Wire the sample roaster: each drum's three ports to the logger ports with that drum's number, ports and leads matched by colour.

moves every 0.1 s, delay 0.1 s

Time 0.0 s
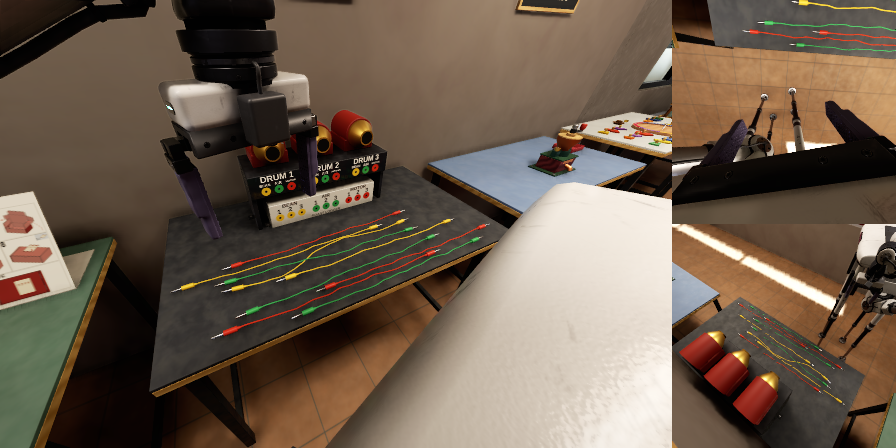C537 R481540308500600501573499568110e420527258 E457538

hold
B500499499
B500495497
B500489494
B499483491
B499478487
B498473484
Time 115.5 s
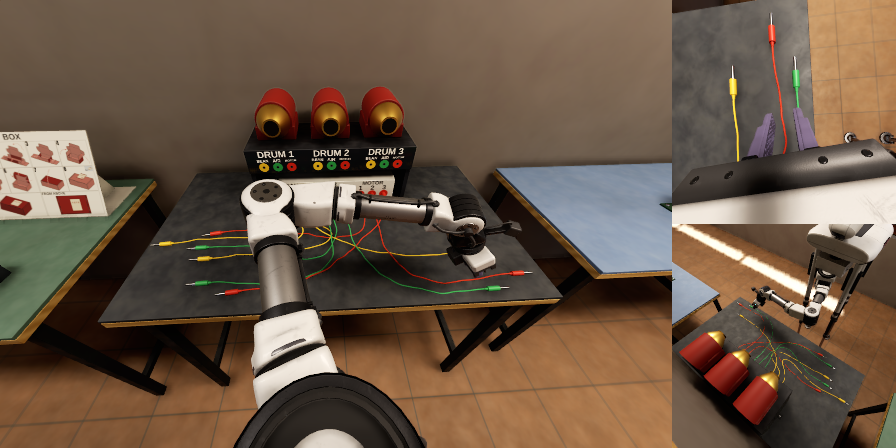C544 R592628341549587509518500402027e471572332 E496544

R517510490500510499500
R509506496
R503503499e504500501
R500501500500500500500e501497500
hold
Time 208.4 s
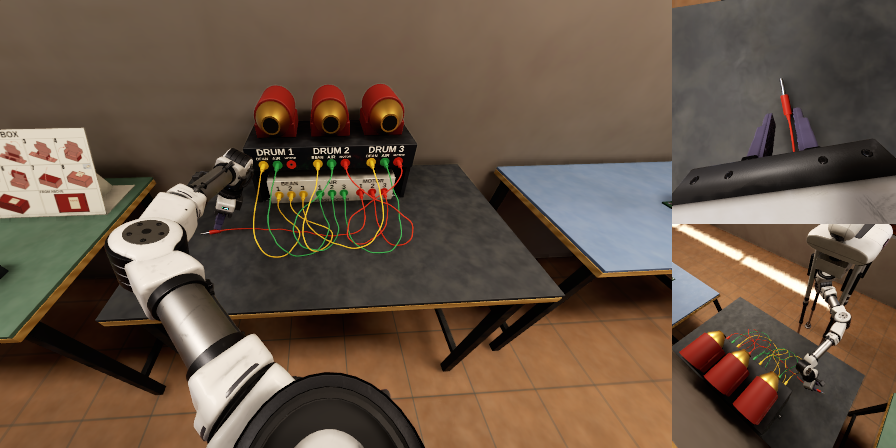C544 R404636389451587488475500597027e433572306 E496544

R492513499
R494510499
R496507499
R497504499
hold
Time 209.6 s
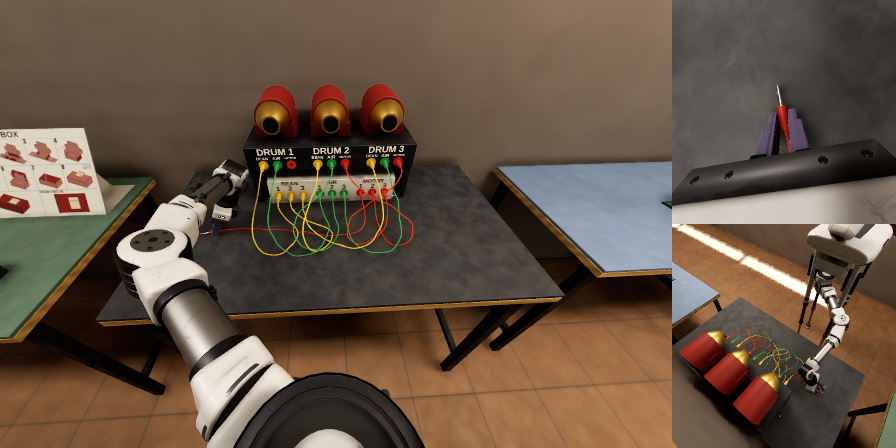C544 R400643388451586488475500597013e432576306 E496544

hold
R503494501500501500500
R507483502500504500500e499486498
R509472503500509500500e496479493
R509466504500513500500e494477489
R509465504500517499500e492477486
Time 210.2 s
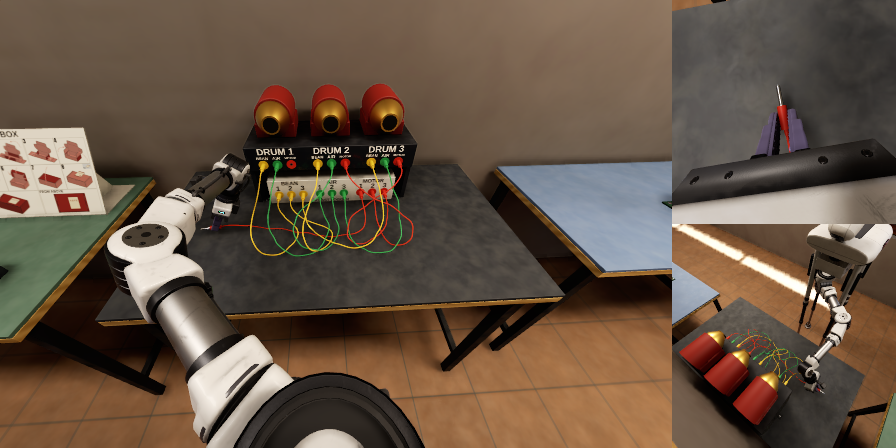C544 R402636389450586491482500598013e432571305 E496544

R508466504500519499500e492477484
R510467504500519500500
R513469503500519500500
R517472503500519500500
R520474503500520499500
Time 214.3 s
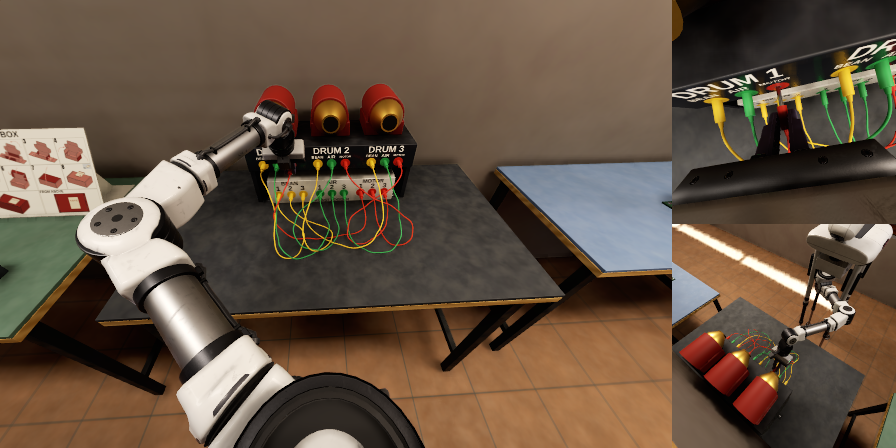C544 R463603419497587550600500507013e434561305 E496544

R499499516
R499499518
R499499519
R499499518
hold
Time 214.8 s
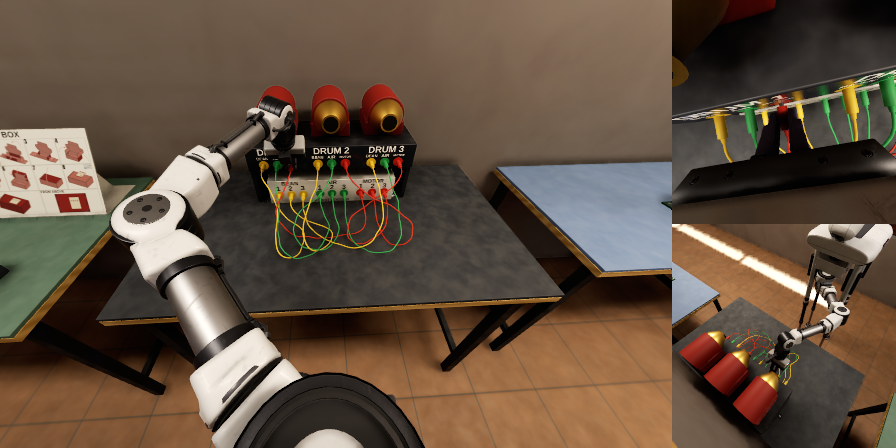C544 R463603425497588548600500507013e439562311 E496544

R500498504
R500499499
R500499498
hold
hold
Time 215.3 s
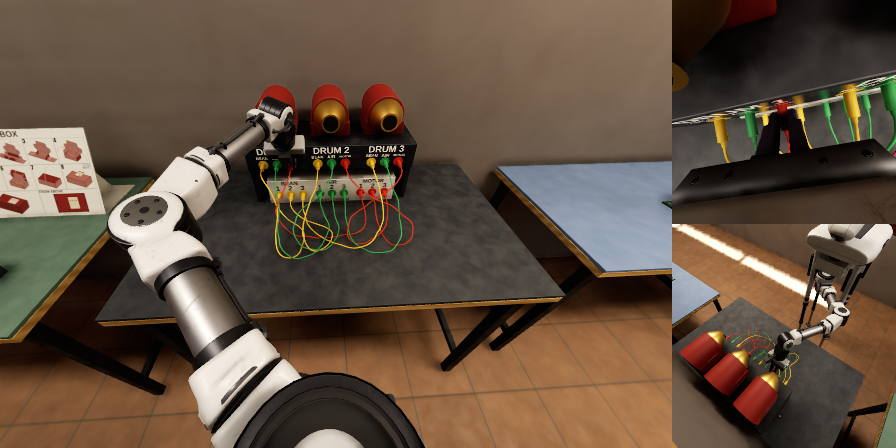C544 R463603425497587550600500507013e438562310 E496544

R500498499500501500514
hold
R500498499500500500500
hold
R500498498
R500491493e497491495
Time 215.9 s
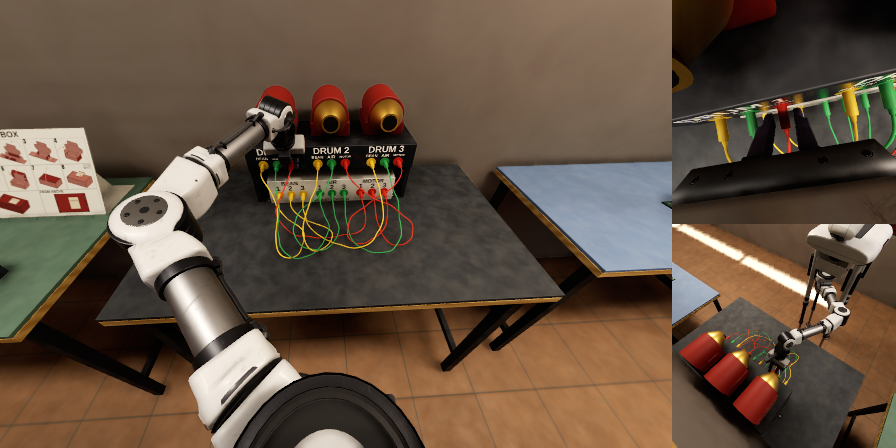C544 R463602425497587549600500506027e438562310 E496544

R501481486
R501473475
R502472466
R502473459e482481470
R503477458e483481468
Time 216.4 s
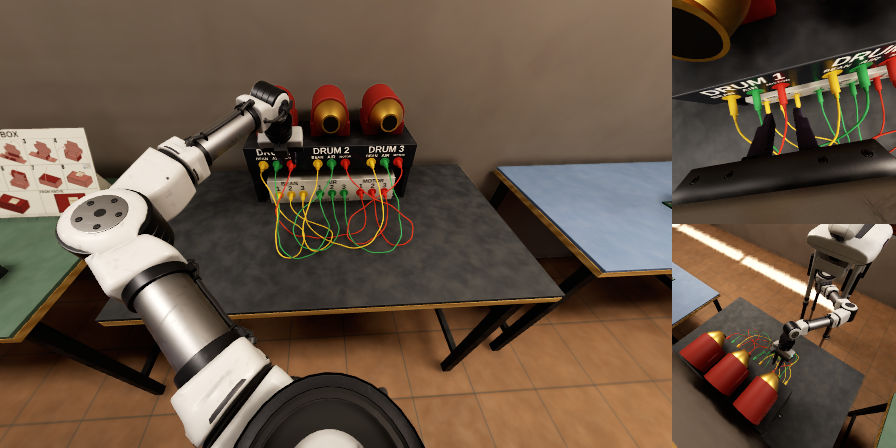C544 R464591413497587550600500506027e433556303 E496544

R502485472
hold
hold
hold
R501492483500500500540
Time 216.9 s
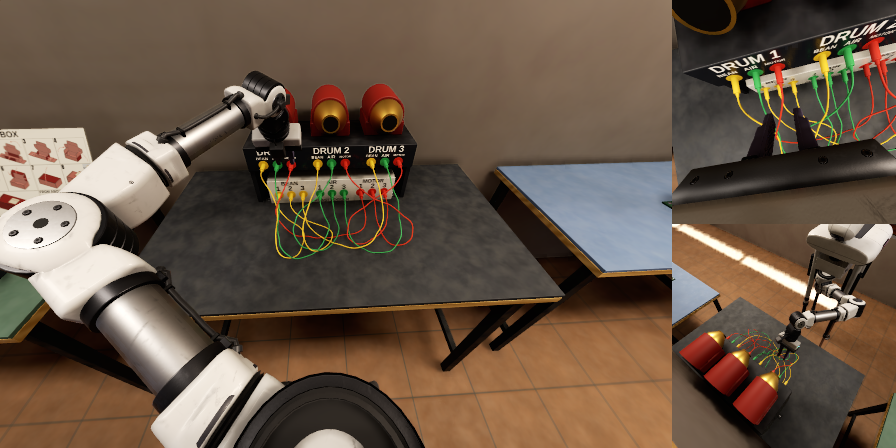C544 R464586404497587550600500506027e429551294 E496544

R502485467500500500540
R501484465500500500540e487498476
R501489474500500500540e490505485
R501494485500500500540e494506493
R500497493499500500540
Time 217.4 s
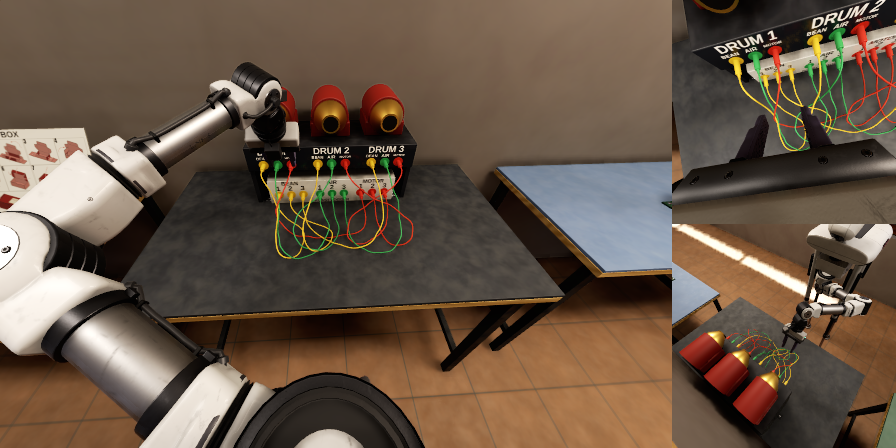C544 R465581391497587550600500506053e424550285 E496544

R500499498499500500540
R500500500500500500540
R500500500500500500540
R500500500500500500540
R501500500500500500532
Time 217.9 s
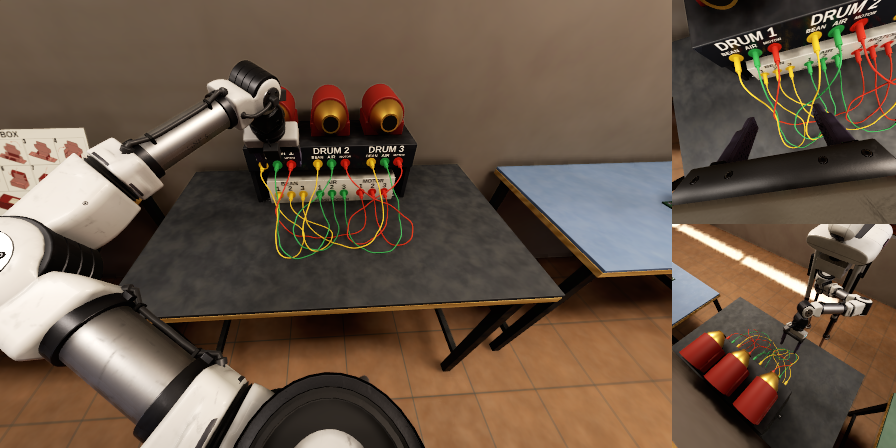C544 R465580390497587550600500506085e423551285 E496544

hold
R500500500
hold
hold
hold
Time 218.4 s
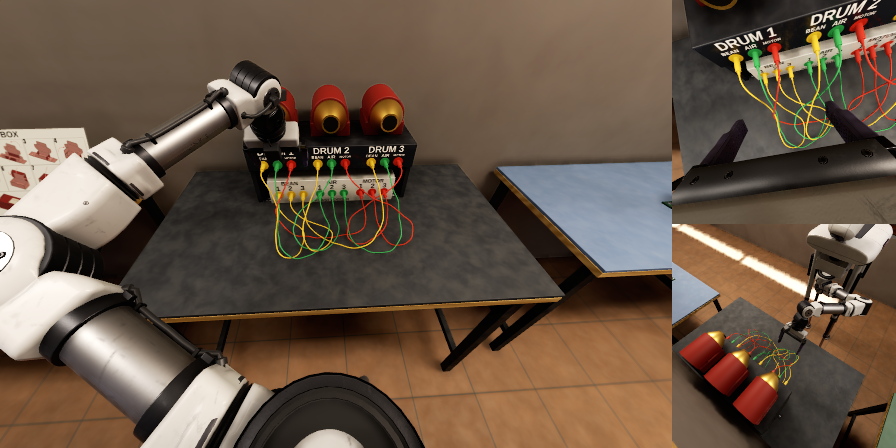C544 R465580390497587550600500506110e423551285 E496544

hold
hold
hold
hold
hold
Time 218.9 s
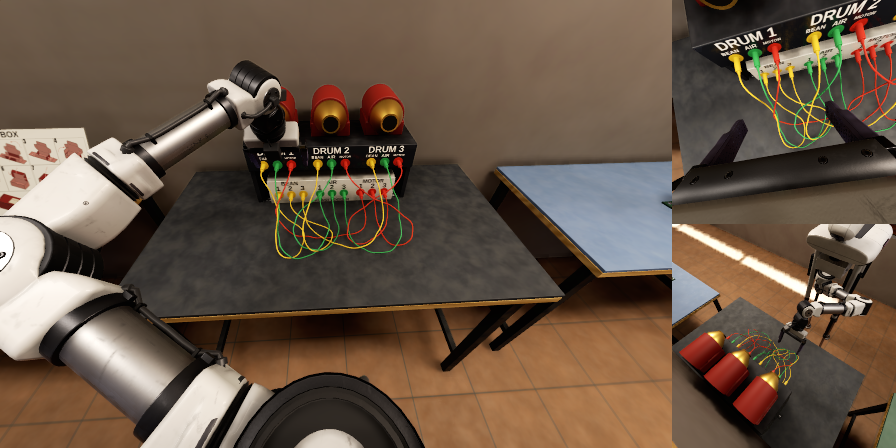C544 R465580390497587550600500506110e423551285 E496544

hold
hold
hold
hold
hold
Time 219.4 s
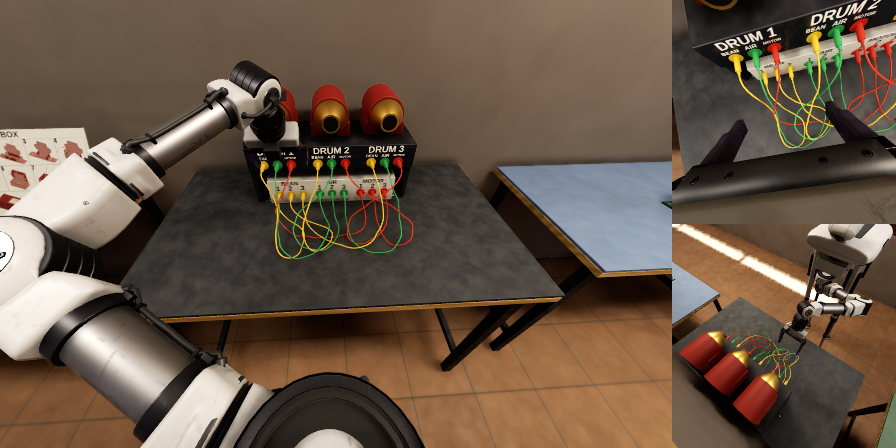C544 R465580390497587550600500506110e423551285 E496544

done
